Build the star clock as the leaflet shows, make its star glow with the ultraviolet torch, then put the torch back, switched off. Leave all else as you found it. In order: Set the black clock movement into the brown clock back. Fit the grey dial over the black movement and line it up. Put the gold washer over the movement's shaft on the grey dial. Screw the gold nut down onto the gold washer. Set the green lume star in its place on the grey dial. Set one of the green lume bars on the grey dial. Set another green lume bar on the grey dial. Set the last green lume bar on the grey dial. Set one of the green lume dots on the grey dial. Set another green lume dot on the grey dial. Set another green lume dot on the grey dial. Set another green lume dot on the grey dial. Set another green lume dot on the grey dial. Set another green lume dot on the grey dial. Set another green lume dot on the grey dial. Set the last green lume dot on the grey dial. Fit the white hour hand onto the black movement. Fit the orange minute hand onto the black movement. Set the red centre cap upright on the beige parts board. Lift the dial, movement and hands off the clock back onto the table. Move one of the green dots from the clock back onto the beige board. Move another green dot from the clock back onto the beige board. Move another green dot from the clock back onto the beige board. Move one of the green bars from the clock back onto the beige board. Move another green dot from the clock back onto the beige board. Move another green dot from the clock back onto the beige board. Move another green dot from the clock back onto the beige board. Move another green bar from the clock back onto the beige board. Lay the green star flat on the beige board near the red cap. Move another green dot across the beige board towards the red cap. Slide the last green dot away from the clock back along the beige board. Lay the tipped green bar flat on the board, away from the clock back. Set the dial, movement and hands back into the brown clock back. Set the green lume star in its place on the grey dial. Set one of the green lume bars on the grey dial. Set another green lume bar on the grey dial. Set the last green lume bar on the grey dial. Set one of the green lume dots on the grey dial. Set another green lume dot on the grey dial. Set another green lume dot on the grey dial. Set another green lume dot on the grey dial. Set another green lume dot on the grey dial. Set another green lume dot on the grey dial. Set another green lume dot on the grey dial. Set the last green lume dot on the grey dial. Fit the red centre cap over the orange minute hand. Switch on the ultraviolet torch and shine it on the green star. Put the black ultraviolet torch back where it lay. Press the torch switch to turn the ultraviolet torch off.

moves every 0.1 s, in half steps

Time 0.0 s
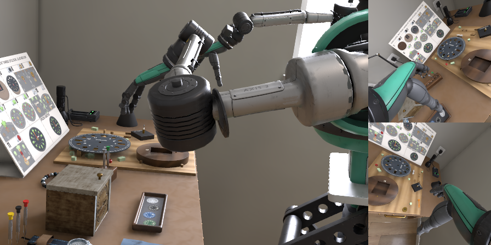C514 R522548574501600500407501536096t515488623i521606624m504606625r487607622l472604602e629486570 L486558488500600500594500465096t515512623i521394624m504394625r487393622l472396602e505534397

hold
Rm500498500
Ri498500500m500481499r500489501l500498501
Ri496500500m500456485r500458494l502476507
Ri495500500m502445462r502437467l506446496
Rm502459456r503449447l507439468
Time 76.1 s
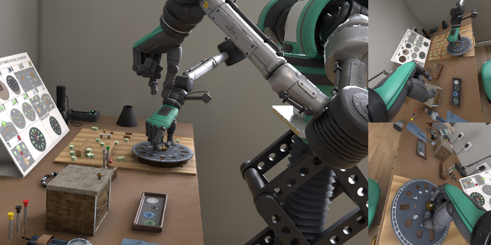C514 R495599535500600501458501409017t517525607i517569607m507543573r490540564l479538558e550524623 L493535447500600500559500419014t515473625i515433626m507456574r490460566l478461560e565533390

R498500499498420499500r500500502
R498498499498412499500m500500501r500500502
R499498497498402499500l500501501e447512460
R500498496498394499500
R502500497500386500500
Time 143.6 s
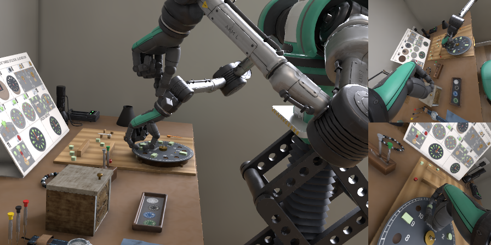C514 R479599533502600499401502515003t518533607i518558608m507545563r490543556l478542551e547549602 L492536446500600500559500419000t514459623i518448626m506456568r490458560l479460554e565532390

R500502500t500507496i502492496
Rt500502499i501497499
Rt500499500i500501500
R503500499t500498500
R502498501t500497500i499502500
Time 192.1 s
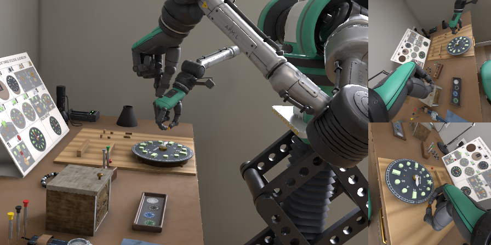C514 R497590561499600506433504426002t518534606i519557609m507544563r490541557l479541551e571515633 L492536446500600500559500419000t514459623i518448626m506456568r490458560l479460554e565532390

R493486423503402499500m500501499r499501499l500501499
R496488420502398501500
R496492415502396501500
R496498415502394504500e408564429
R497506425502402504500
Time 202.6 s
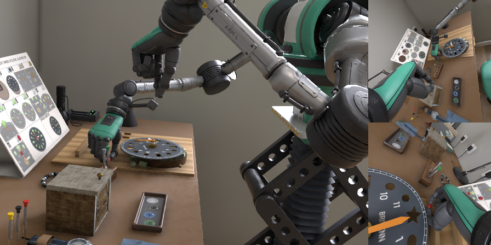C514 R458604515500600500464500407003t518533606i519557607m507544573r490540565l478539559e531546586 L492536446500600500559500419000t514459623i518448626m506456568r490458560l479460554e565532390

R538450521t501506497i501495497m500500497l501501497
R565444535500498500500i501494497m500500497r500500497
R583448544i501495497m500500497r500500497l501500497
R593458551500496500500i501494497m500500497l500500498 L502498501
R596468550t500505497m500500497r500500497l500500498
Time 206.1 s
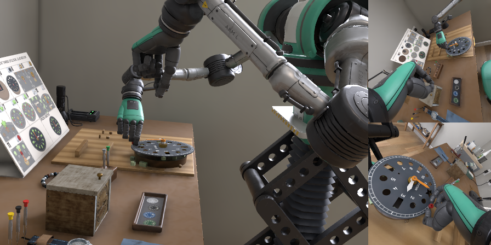C514 R474596535500600500515500401011t517529606i517566608m506543574r490540566l478539559e537541601 L492536446500600500559500419000t514459623i518448626m506456568r490458560l479460554e565532390

R498500499501508487500t500498500i500502500
R495498497501516475500
R492498497504524460500i500502500
R492498497503530450500
R493498500499532448500
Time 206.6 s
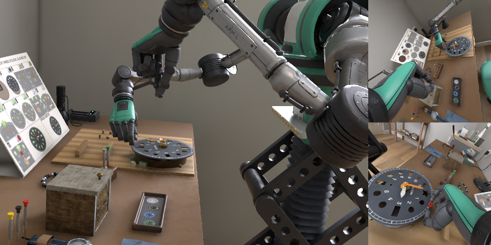C514 R474596535531595499496500400014t517527606i518568607m506543574r490540566l478539559e532541595 L492536446500600500559500419000t514459623i518448626m506456568r490458560l479460554e565532390

R494500501495530450500
R499502502495522462500i500499500
R499500502497514475500
R499500502498508487500
R500500500
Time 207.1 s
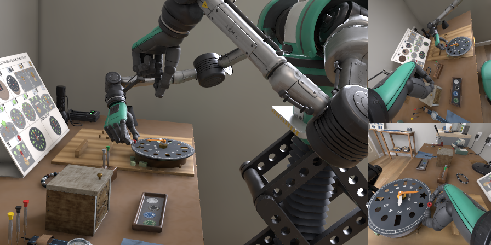C514 R474595535554584489481500402013t517527606i518567607m506543574r490540566l478539559e527540588 L492536446500600500559500419000t514459623i518448626m506456568r490458560l479460554e565532390

hold
hold
R501496498
R499494497
hold
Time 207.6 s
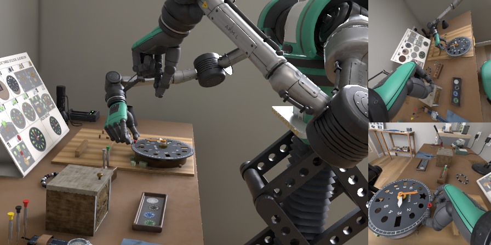C514 R474595534553584489481500402013t517527606i518567607m506543574r490540566l478539559e528540588 L492536446500600500559500419000t514459623i518448626m506456568r490458560l479460554e565532390

hold
hold
Rt500505500i500496500
hold
Ri500495500
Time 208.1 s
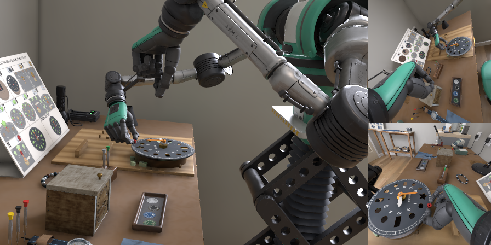C514 R474595534553584489481500402008t517531606i518564607m506543574r490540566l478539559e527540588 L492536446500600500559500419000t514459623i518448626m506456568r490458560l479460554e565532390

Rt500502500i500495500
hold
Rt500501500i500495500
Rt500502500i500495500
Rt500503500i500495500
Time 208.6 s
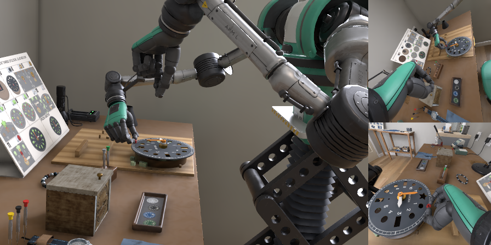C514 R474595534553584489481500402002t517533606i518557608m506543574r490540566l478539559e527540588 L492536446500600500559500419000t514459623i518448626m506456568r490458560l479460554e565532390

Rt500504500i500495500
Rt500501499i500498499l501500500
Rt501503498i501496497m500500498r500501498l501500499
Rt501504497m500500497r500500497l501500497
Rt501506497i501494497m500500497
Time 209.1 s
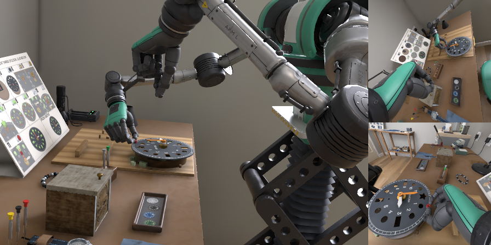C514 R474595534553584490481500402001t518534606i519557608m506543572r490540564l479539557e527540588 L492536446500600500559500419000t514459623i518448626m506456568r490458560l479460554e565532390

Rt500507497i501493497m500500497r500500497
Ri501492496m500500497r500500497l501500498
Rt501508497m500500497l501501498
R500498500t501508496m500500497r500500497l500501498
R500494500m500500497l500500498
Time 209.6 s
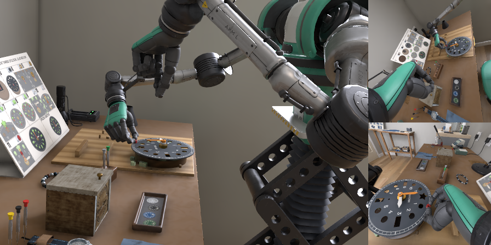C514 R474595534553584490481500402001t518534607i518556609m506544567r490540560l479540554e527540588 L492536446500600500559500419000t514459623i518448626m506456568r490458560l479460554e565532390

R500484507502502508500
R499474521504504521500m500500497r500501498l500501498
R501476540508506540500
R500486557514508561500e572490603
R501500567519510573500i502492495m500501498r500501499l500501499
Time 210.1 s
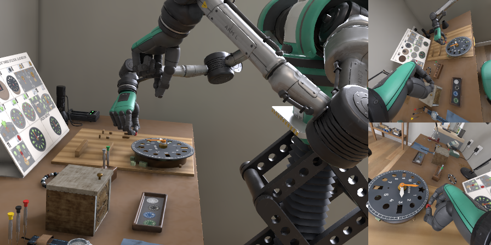C514 R472591544521598495476501403001t518534607i518556609m506544564r490541557l478541552e537540603 L492536446500600500559500419000t514459623i518448626m506456568r490458560l479460554e565532390

R503510568519510575500
R502516565521510576500
R501522564524510576500r499501499
R502526558522508570500
R503530549521508565500
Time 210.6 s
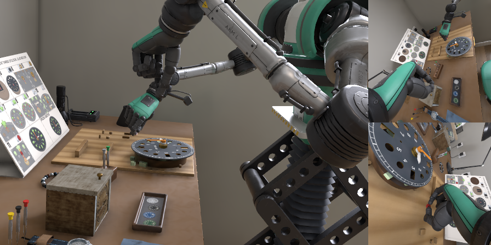C514 R470596561457589515468501405002t518534607i519556608m506545562r490542556l478542551e561533623 L492536446500600500559500419000t514459623i518448626m506456568r490458560l479460554e565532390

R501532540520508559500
R501530529516506550500
R500528519514504539500
R501524510509504524500
R500518504
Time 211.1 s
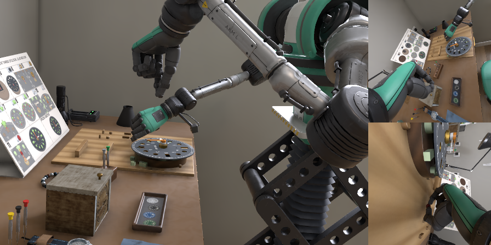C514 R469602567431567526464499407002t518534607i519556608m506545562r490542556l478542551e575540622 L492536446500600500559500419000t514459623i518448626m506456568r490458560l479460554e565532390

R498512503
R497508501
R500506500502500501500
R500504500
hold
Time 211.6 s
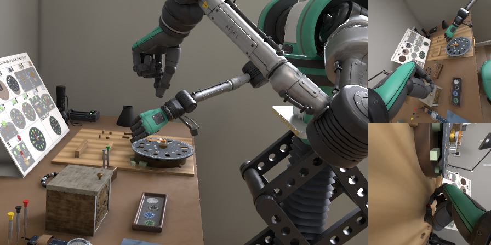C514 R469603567430566527464500407002t517534607i519556608m506545562r490542556l478542551e576542621 L492536446500600500559500419000t514459623i518448626m506456568r490458560l479460554e565532390

hold
Rt501506497i501494496
R500502500t500502499i500497499
Rt500499500i500501500
R500500500
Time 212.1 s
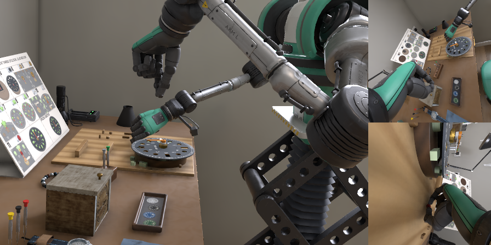C514 R469603567430567527464500407002t517533607i519557608m506545562r490542556l478542551e576542621 L492536446500600500559500419000t514459623i518448626m506456568r490458560l479460554e565532390

Rt500497500i500502500
R499494502t500497500i500503500
R499488502t500495501i499507500m500499503r500499502l500499501
R500484500498500496500t500494501i499509500m500499506r501497503l501498505
R499488497493500481500t500497500r500499506l500499503
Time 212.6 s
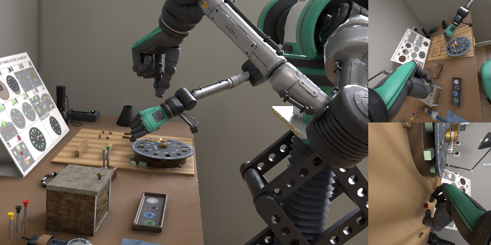C514 R469601567432569526464500407013t517527607i518565608m506543567r490540559l478540554e575540622 L492536446500600500559500419000t514459623i518448626m506456568r490458560l479460554e565532390

R497494498488498467500i499503499m500500506r500499504l501498503
R495496504483498455500m500500506r500500503l501498503
R496498507480498448500r500500502e443456509
R496496507480498445500m500500503r500500502l500500502e456490492
R496496502474498435500r500500502e450518474
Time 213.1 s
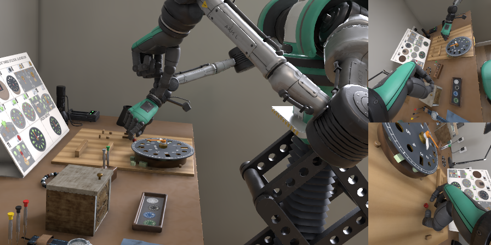C514 R469602568467594513465501406013t517527607i518567607m506543574r490540564l479539558e561530625 L492536446500600500559500419000t514459623i518448626m506456568r490458560l479460554e565532390

R494496501470498423500r500500502l500500501
R492494497470496427500r500500502l500500502
R493494496475496438500
R497498498483498455500
R500498500490498470500
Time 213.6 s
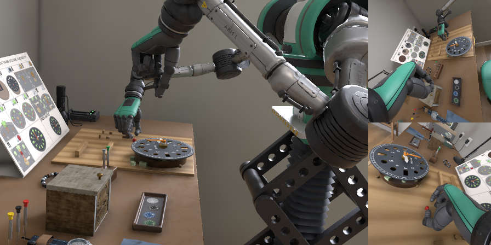C514 R470601567520598493467500406013t517527607i518567607m506543574r490540566l478539560e545536613 L492536446500600500559500419000t514459623i518448626m506456568r490458560l479460554e565532390

R502500501495500485500
hold
R500500500
hold
hold
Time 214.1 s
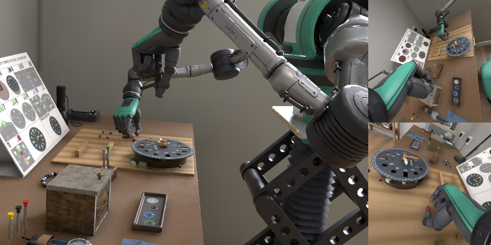C514 R470601567524597491467500406013t517527607i518567607m506543574r490540566l478539560e543537611 L492536446500600500559500419000t514459623i518448626m506456568r490458560l479460554e565532389

R499506502499500497500
R498512503499500494500
R498516503499500494500
R501514503
R502510501
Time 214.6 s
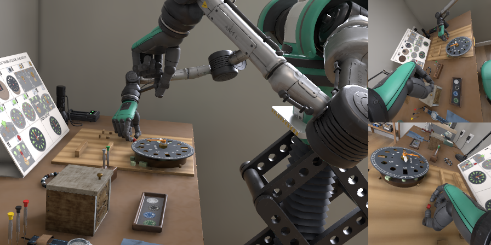C514 R470604567527596490467500406013t517527607i518567607m506543574r490540566l478539560e541538609 L492536446500600500559500419000t514459623i518448626m506456568r490458560l479460554e565532390

R500508500
hold
hold
hold
Rt500505499i500496500
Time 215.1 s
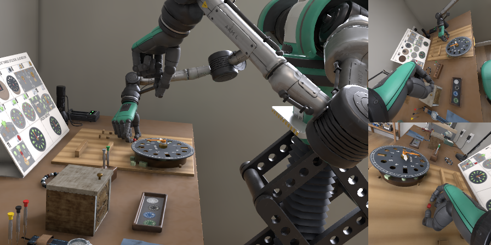C514 R470605567527596490467500406013t517527607i518567607m506543574r490540566l478539560e541538608 L492536446500600500559500419000t514459623i518448626m506456568r490458560l479460554e565532390

Rt500505500
Ri500495500
Ri500495500
Rt500501500i500495500
Rt500502499i500495500
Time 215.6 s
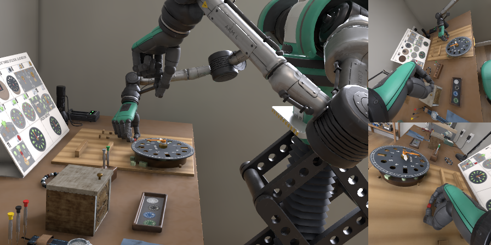C514 R470605567527596491467500406004t517532607i518559608m507543574r490540566l478539560e541538608 L492536446500600500559500419000t514459623i518448626m506456568r490458560l479460554e565532390

Rt500503500i500495500
Rt500503500i500495500
Rt500499500i500499500
Rt501502498i501497498m500500499r500501499l501501499
Rt501505497i501495496m500500497r500500497l501500497
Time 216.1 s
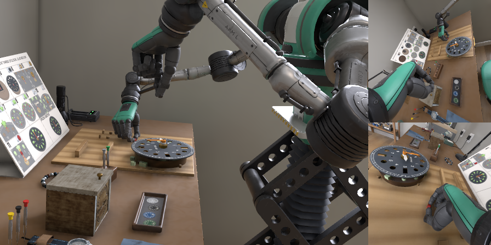C514 R470605567527596491467500406002t517533606i519556608m507543573r490540565l479539559e541538608 L492536446500600500559500419000t514459623i518448626m506456568r490458560l479460554e565532390

Rt501507496i501494496l501501497
Rm500500497r500500497
Rt500507497i501492496m500500497r500500497l501500497
Rm500500497r500500497l500500498
Rm500500497r500500497l500500498
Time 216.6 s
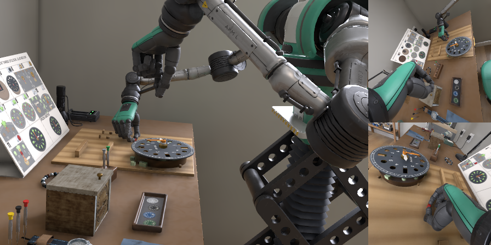C514 R470605567527596491467500406001t518534606i518557608m507543568r490540561l479540555e541538608 L492536446500600500559500419000t514459623i518448626m506456568r490458560l479460554e565532390

Rm500500497r500500497l500500498
hold
R500498500m500500497r500501498l500501498
R500494500
R500490500502498504500
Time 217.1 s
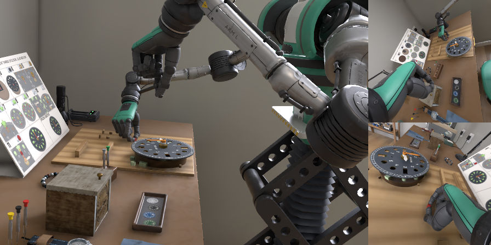C514 R470604567527596491467500406001t518534606i518557608m507544564r490541558l479541552e541538608 L492536446500600500559500419000t514459623i518448626m506456568r490458560l479460554e565532390

R495484497506498518500m500501498r500501499l500501499
R490482494511496535500
R484482492517494555500
R480486490522492568500m500501500r499501499
R477492488522490575500
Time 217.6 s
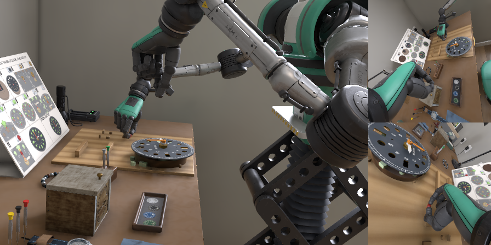C514 R465601566485599505472501404002t518534606i518557608m507545563r490542556l478541551e550536617 L492536446500600500559500419000t514459623i518448626m506456568r490458560l479460554e565532390

R475496487521490576500e549490530
R474504489518490577500e545496523
R477510491517492572500
R488514493512494557500
R495512497507496537500
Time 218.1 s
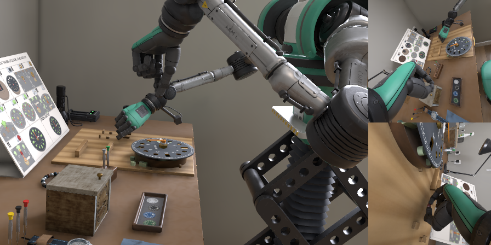C514 R457601564432572514480500402002t517534606i518556608m507545563r490542556l478541551e560537621 L492536446500600500559500419000t514459623i518448626m506456568r490458560l479460554e565532390

R498514499503498518500
R500512500
R500510500
R500508500
R500506500
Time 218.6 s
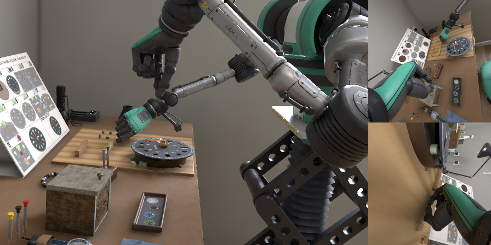C514 R457604564429568514480500402002t517534606i518557608m507545563r490542556l478541551e562539620 L492536446500600500559500419000t514459623i518448626m506456568r490458560l479460554e565532390

hold
hold
R500502500t500504498i501495497
Rt500501500i500499500
Rt500499500i500501500
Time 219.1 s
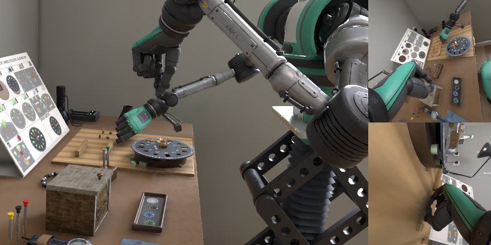C514 R457604564429568514480500402002t517534606i518557609m507545563r490542556l478541551e561539620 L492536446500600500559500419000t514459623i518448626m506456568r490458560l479460554e565532390

Rt500498500i500502500
R500500500t500497500
R500496500t500497500i499503500
R500490500t500493501i499509499m500499503r500499502l500499502
R499488502t499491500i498512499m500498507r500499504l501497503
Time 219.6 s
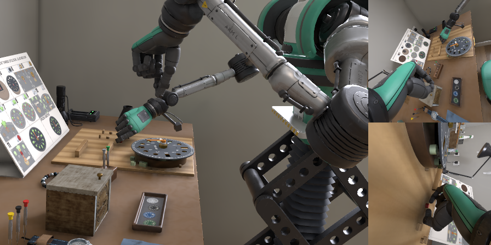C514 R457603564429568514480500402011t517528607i518564608m507545565r490541557l478541552e562538620 L492536446500600500559500419000t514459623i518448626m506456568r490458560l479460554e565532390

R500486500t500493500i499510499m500498507l501498505
R504478498m500499507r500499506l500500504
R518458483499504490500i500501500l500500503
R534438467495510478500m499501503r500500505
R559434447490518463500r500500502l501500502
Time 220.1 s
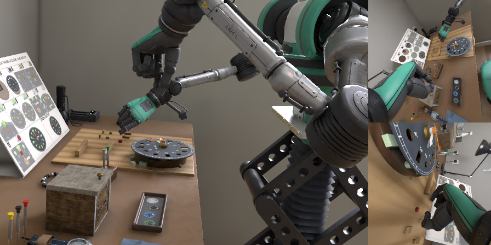C514 R462593559437576516475500403020t517522606i517571608m506543573r490540565l478539558e564537622 L492536446500600500559500419000t514459623i518448626m506456568r490458560l479460554e565532390

R576442430486522451500m500500501r500500502
R588456418481526446500l501500502
R590466415478526444500l500500501
R593480414475526445500
R589492416473524448500
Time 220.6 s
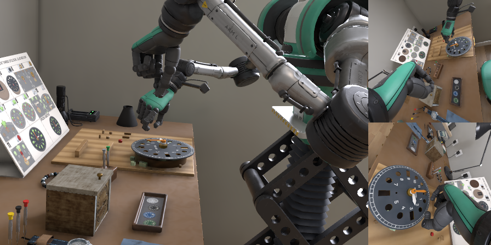C514 R487585538482598509454499411019t517522606i517571608m506543574r490540566l478539559e562542618 L492536446500600500559500419000t514459623i518448626m506456568r490458560l479460554e565532390

R568510436479520459500
R543522461483514471500
R520518482491508485500
hold
hold
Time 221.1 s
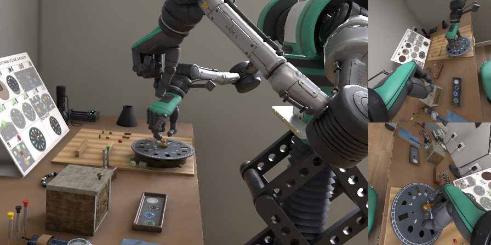C514 R496588530500600500445500416019t517522606i517571608m506543574r490540566l478539559e563547614 L492536446500600500559500419000t514459623i518448626m506456568r490458560l479460554e565532390

hold
Rt500500501i500501502
Rt500495508i498508510
Rt502483516i498521516
R500500500t500472516i499528514
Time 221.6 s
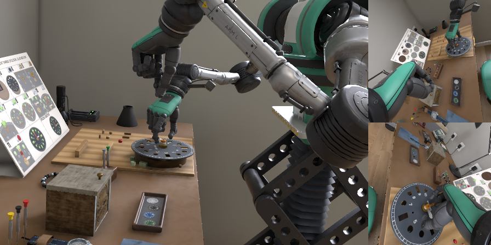C514 R496588530500600500446500416038t518512619i515587622m506543574r490540566l478539559e563547614 L492536446500600500559500419000t514459623i518448626m506456568r490458560l479460554e565532390

Rt499472508i500522506
Rt498483501i501510500
Rt498492498i501505498
Ri500503499
hold
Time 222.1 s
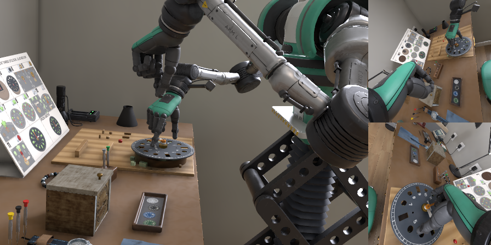C514 R496588530500600500446500416069t516488623i515603625m506543574r490540566l478539559e563547614 L492536446500600500559500419000t514459623i518448626m506456568r490458560l479460554e565532390

hold
hold
R500502500t500509502i500497501
Rt500514502i500491502
R500504500t500517501i500488501
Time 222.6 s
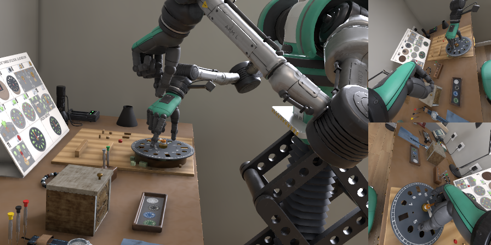C514 R496588530500600500446500416057t515498625i515598626m506543574r490540566l478539559e563547614 L492536446500600500559500419000t514459623i518448626m506456568r490458560l479460554e565532390

R498504499t500512500i500488500
R499504497t500511500i500490500
R499504497t500512500i500488500
R500504500t500515500i500488500
R500504500i500489500
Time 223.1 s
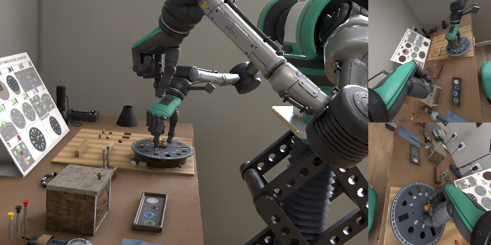C514 R496590530500600500446500416028t515518625i515579626m506543574r490540566l478539559e563548613 L492536446500600500559500419000t514459623i518448626m506456568r490458560l479460554e565532390

R500504500t500498500i500496500
R500504500t500507499i501490499m500500499r500500499l501500499
R500504500t500499500i500497500m500500501r500500499l501500500
Rt500503500i500496500m500500501r501500500
R500502500t500509498i500490498m500500499r500500499l500500499
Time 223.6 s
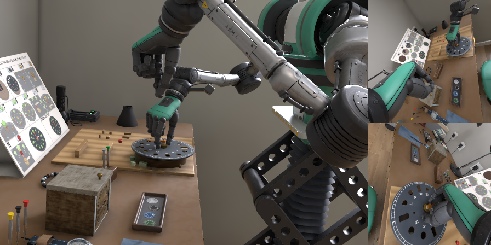C514 R495591530500600500446500416021t515522624i515572625m506543574r490540566l479539559e563548613 L492536446500600500559500419000t514459623i518448626m506456568r490458560l479460554e565532390

Rt500501500i500499500m500501500r500500501l500500501
hold
Rm500500501r500500501l500500501
hold
Rt500498500
